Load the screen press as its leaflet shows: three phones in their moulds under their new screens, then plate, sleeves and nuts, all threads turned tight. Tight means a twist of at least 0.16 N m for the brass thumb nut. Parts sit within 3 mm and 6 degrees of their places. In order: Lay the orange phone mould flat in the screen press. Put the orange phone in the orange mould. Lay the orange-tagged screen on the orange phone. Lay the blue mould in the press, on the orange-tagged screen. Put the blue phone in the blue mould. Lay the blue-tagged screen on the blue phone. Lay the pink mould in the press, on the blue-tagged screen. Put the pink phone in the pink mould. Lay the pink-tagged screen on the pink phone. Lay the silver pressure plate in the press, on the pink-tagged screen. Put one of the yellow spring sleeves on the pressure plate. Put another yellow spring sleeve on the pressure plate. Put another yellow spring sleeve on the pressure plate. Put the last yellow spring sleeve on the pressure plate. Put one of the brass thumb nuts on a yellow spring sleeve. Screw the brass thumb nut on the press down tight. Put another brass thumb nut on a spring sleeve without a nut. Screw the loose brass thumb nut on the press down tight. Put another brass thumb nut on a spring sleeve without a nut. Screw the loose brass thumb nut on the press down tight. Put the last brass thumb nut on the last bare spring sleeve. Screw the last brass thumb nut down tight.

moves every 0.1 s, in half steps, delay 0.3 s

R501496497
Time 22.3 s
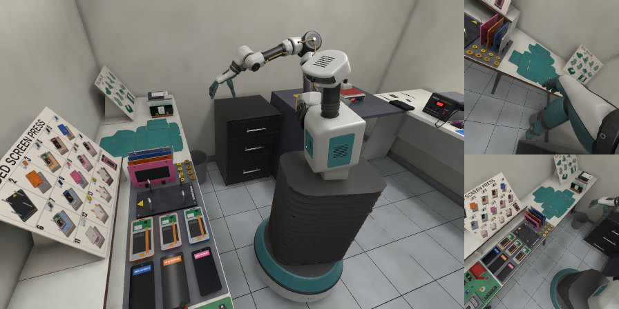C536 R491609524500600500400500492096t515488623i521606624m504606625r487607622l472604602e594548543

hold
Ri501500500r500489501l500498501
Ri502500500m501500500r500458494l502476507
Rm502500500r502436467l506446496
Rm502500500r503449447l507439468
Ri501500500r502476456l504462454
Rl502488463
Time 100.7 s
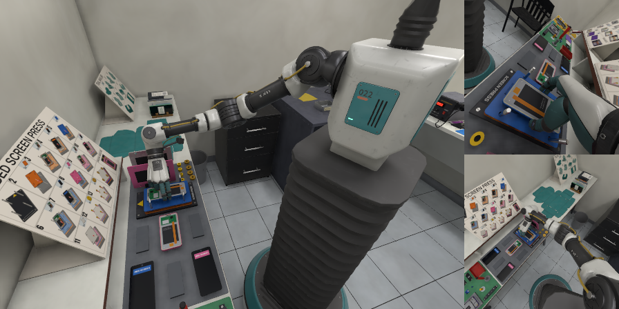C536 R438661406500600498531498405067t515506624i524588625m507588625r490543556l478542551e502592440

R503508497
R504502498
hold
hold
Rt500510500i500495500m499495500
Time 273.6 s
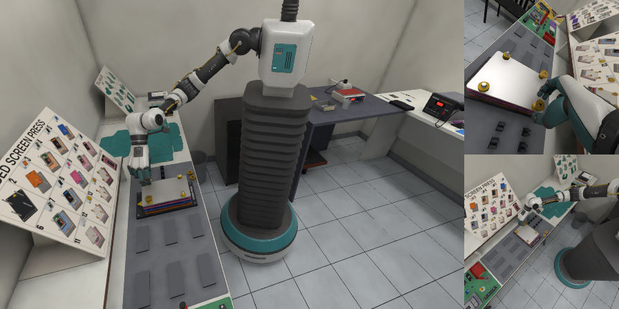C536 R419651413500600500514500401038t515521625i524573625m506574625r490540566l479540559e449595508

R508500479
R526498499
R530496513
R535496513
R537496503t505502500
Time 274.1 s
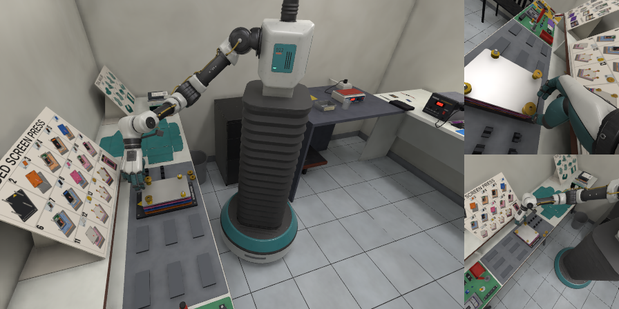C536 R415652408500600500514500401039t514520625i524573625m506574625r490540566l479540559e451597499

R534496487t507504500
R525496473t507506499
R510494460t506509499
R494494454498500501500t502512498
R464494464t498512499
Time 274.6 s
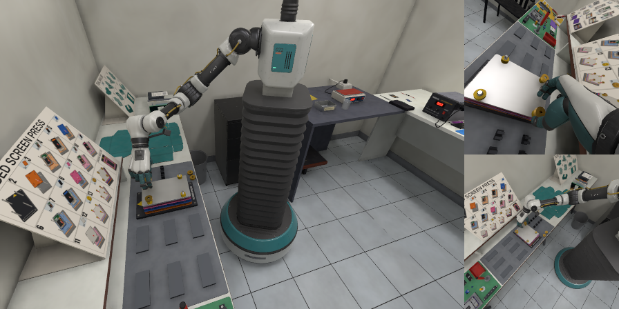C536 R422652409500600501514500401046t515513625i524573625m506574625r490540566l479540559e453598503

R443496487t494508499
R457498522t496501500
R492498545t497496501
R522498547t498495501
R532496531t499496501
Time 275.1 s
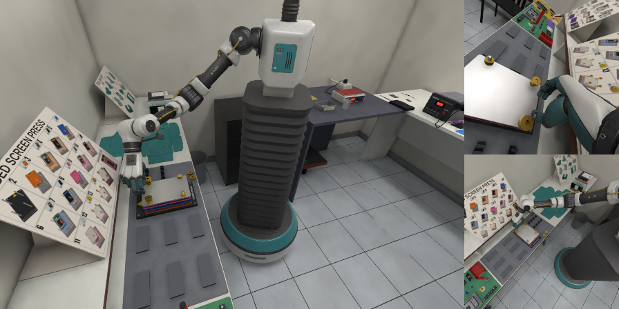C536 R415652402500600500514500401033t517526623i524573625m506574625r490540566l479540559e455598492

R537496514t503495501
R538496500
R533498485t508501500
R525498473t508505500
R512496459t506508499
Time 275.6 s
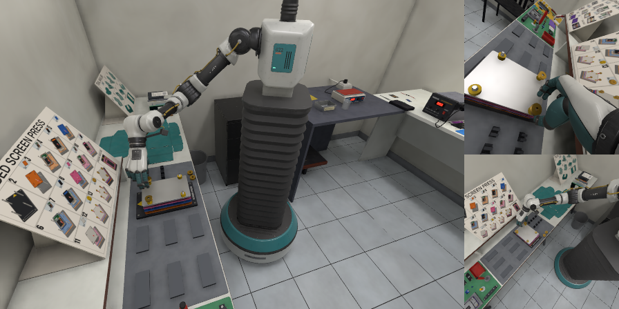C536 R419652410499600500514500401042t510517625i524573625m506574625r490540566l479540559e452597503

R494494454t503511499
R465492463t498513499
R444494484t495510499
R456498520t493504499
R492500544t495499500
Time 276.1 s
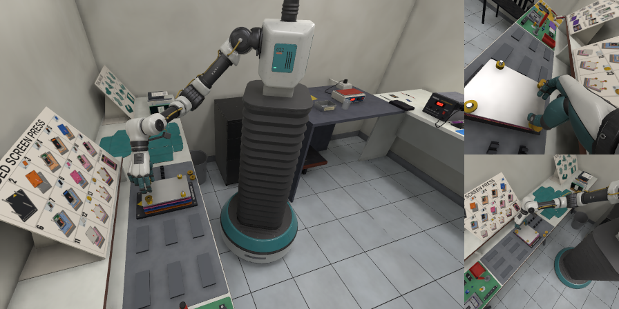C536 R422652403500600500514500401040t524518624i524573625m506574625r490540566l479540559e456600497

R521498545t496496501
R532496531t499494501
R536498516t502493501
R538498500t506495501
R533496485t508499501
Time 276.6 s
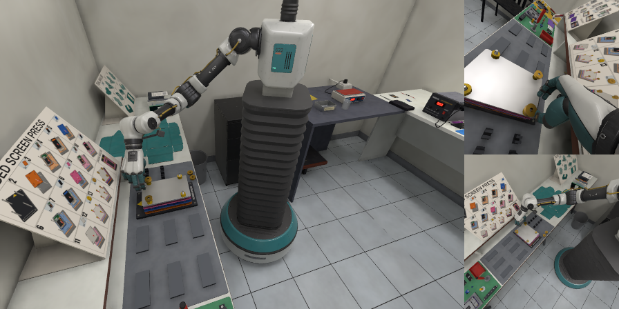C536 R416652408500600500514500401034t511525624i524573625m506574625r490540566l479540559e452597499

R527496472t508503500
R512496459t506507500
R494494454t503511499
R465494463t499513499
R444494484t495512499
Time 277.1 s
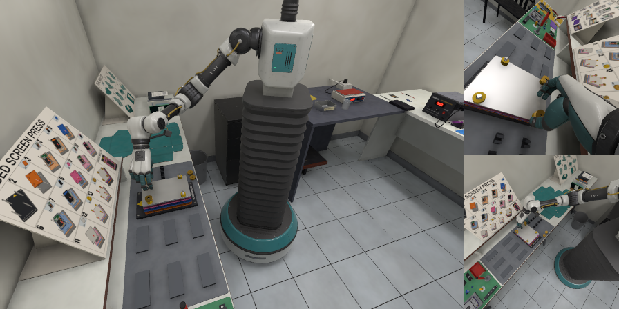C536 R423652407500600500514500401047t518511625i524573625m506574625r490540566l479540559e454599502

R456498518t493505500
R489500543t493500500
R519500546t496496500
R532496531t498494500
R538496515t502492501
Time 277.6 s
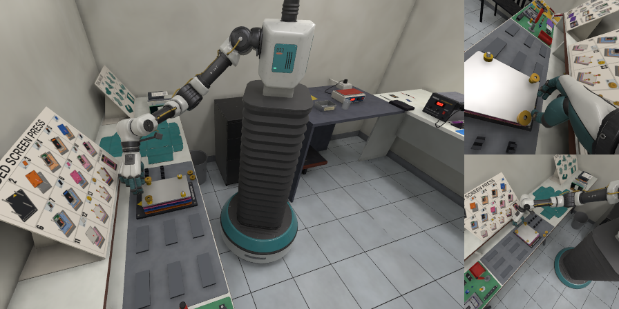C536 R415653404500600500514500401033t518525624i524573625m506574625r490540566l479540559e454598493

R539496499t506494501
R533496485t508499501
R524496471t508503501
R510496460t506507500
R494494454t503511500
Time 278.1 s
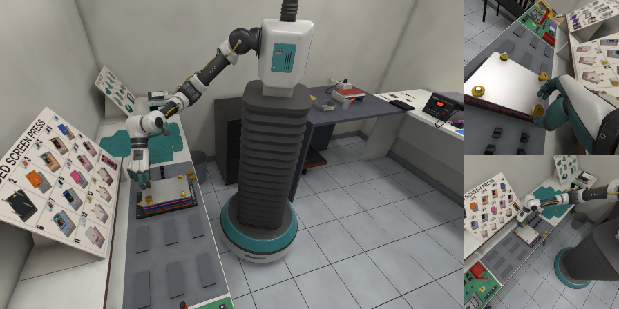C536 R421653410499600500514500401045t511514624i524573625m506574625r490540566l479540559e452598504

R465494463t499513499
R444494484t495512499
R456498518t493506499
R489500543t493501500
R521498545t496497500
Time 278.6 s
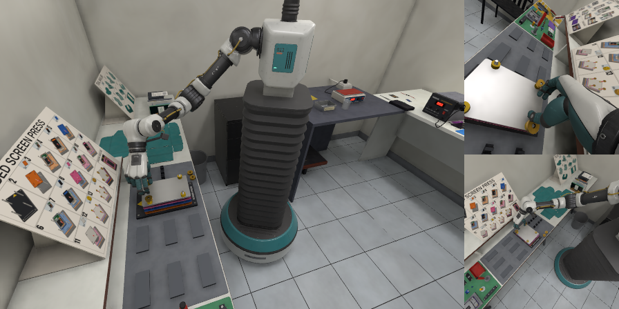C536 R419652402500600500514500401035t524523624i524573625m506574625r490540566l479540559e456600494

R533496533t497494501
R538496515t502491501
R539498499t506493501
R533496485t509498500
R528496474t509503500
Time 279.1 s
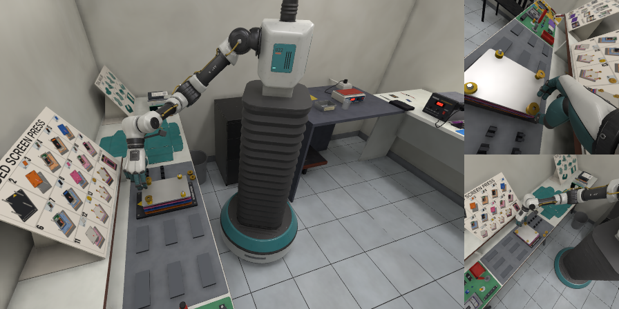C536 R418653409499600500514500401037t508522624i524573625m506574625r490540566l479540559e452597502

R527494472t507507500
R527494481t503509500
R514492516t500507500
R497492546t497502500
R472490548t496500500
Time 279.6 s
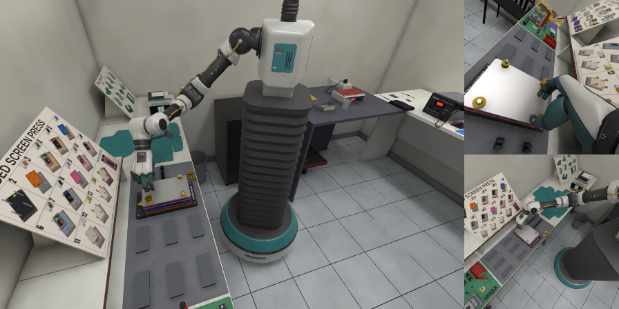C536 R425653406500600500514500401042t519517625i524573625m506574625r490540566l479540559e455600501

R458490528
R467492509
hold
R502498499
hold
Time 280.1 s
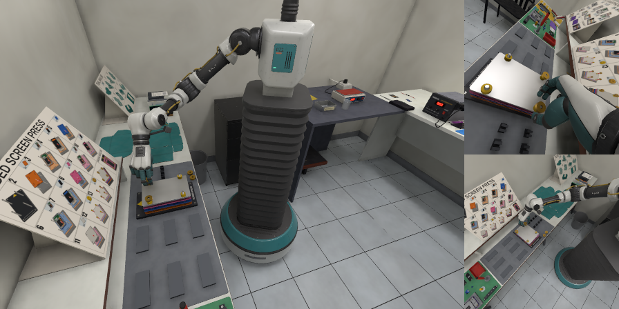C536 R420651413500600499514499401038t515520625i524573625m506574625r490540566l479540559e450596509

hold
hold
hold
R479502483
R463506468
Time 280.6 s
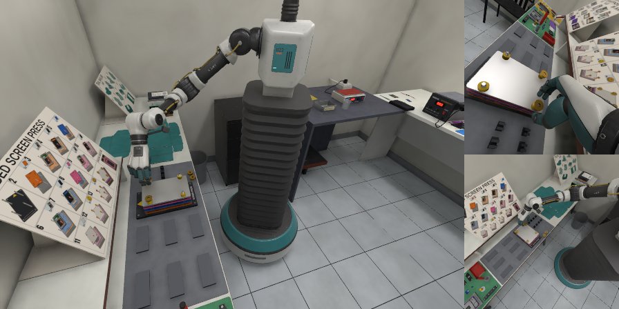C536 R419651413500600500514500401038t515520625i524573625m506574625r490540566l479540559e449595508

R478506466
R508502479
R526498499
R532496512
R534496511
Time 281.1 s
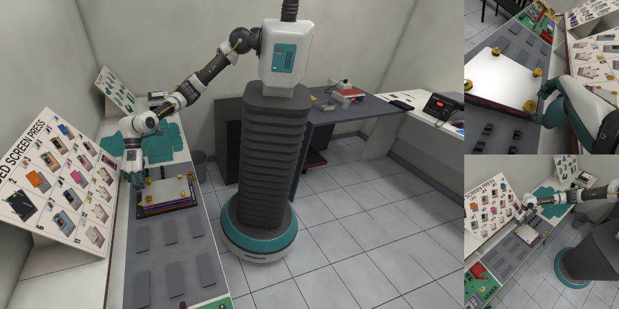C536 R414653408501600500514500401038t515520625i524573625m506574625r490540566l479540559e451596500

R537496503t505503500
R539494504t507504500
R536492512t508507499
R514490520t506508499
R488492526t500502500
